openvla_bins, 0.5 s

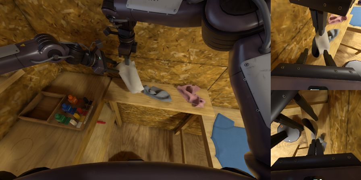R -40 -145 553, -3 53 84, 22 -82 53, 2. L -108 -124 570, 65 9 76, 29 89 -35, 50. Base. Head 0 52. Camera 1635, 0 -62 -79

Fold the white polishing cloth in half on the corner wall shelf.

128 128 128 128 128 128 1 128 128 128 129 129 127 0 128 128 128 128 128
